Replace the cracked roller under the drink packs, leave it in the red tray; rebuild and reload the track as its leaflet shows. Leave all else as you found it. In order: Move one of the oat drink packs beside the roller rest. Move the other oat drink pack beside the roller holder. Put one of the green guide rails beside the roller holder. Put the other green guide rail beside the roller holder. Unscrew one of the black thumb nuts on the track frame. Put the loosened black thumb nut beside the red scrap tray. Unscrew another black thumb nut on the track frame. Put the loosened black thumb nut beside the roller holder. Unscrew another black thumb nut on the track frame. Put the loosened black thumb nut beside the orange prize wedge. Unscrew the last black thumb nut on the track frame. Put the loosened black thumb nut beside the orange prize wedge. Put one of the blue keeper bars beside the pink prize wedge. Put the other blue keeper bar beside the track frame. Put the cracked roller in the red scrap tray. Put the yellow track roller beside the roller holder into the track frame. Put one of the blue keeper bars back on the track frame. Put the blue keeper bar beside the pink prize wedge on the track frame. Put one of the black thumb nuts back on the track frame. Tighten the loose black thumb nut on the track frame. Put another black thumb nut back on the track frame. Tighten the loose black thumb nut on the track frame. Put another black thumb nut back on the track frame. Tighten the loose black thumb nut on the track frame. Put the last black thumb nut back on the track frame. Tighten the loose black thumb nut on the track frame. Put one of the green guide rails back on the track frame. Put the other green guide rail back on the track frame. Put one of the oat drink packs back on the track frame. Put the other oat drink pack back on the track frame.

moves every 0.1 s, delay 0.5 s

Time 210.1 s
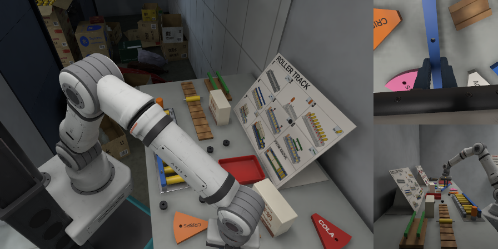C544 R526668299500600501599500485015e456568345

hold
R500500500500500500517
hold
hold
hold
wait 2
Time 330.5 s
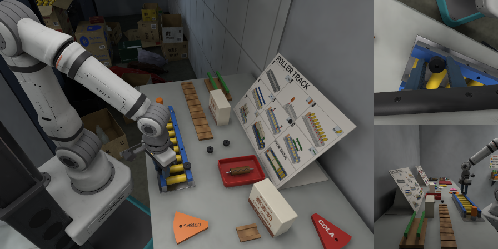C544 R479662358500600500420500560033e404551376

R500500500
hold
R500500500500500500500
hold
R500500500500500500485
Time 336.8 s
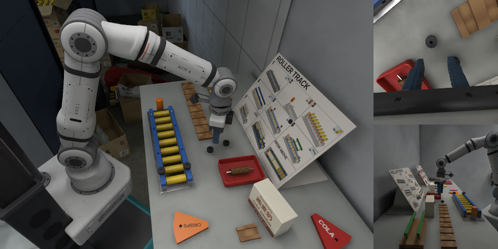C544 R531658394499600499508501600038e448559381

hold
hold
R500509500
R500517500
R500519499
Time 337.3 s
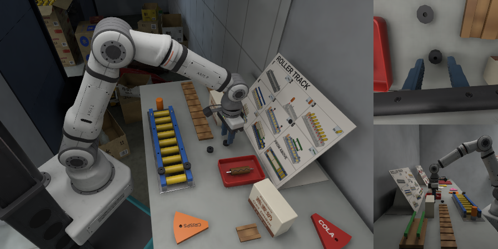C544 R538666399500600500465500594038e457563384

R500515499
R500508500
hold
hold
hold
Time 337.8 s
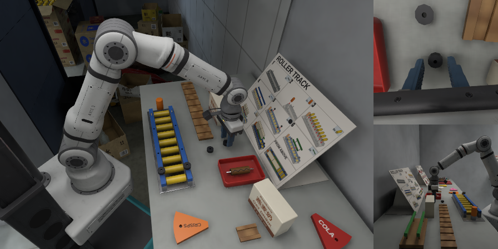C544 R538671398500600500465500594038e459564384

R500500500500501500476
hold
hold
hold
hold
hold
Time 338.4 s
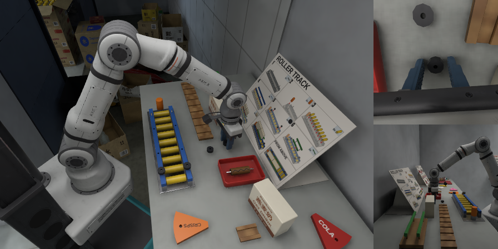C544 R538673398500600500466500594038e460565384

R500497500
R500484500
R498471500500496500500
R489467504500481500500
R478471509500464501500
R467478514500453501500
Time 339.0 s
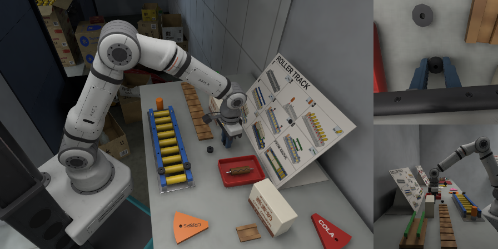C544 R538673398500600500466500594023e460565384

R459484517500449500500
R456487519500448500500
R455489519500447500500
R455491519500447500500
R455492519500447500500
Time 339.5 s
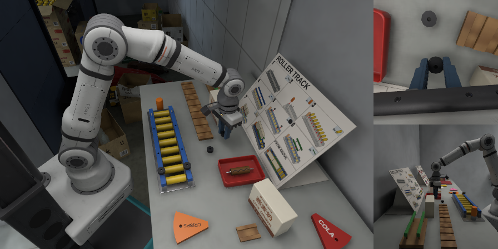C544 R531659401500600500434500575023e447559384

R455492519500447501500
R455493519500447501500
R455494519500448500500
R455495519500448500500
R455496520500447500500
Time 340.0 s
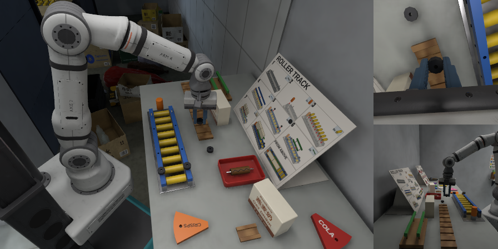C544 R507653411501600500401501485023e426553382

R455499520500447501500
R457503519500449501500
R462508517500453501500
R474514511501464500500
R487518506501477500500
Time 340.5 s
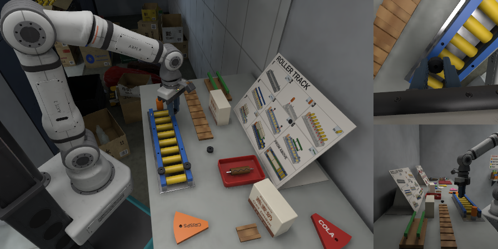C544 R482650421501600500459500409023e410551375

R495512503500489501500
R499504501
hold
R500500500
hold
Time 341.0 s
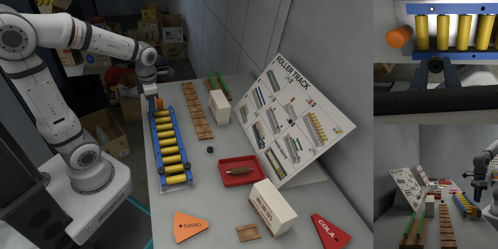C544 R463654429501600500539500408023e405551371

R500502500
R501504500
R501505500
R500504500500499499500
R500504500
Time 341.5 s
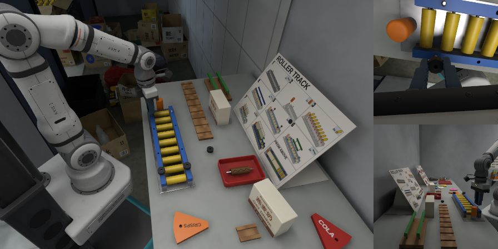C544 R463656429500600500544500410023e406551372

R500504500
R500505500
R500505500
R500505500
R500500500
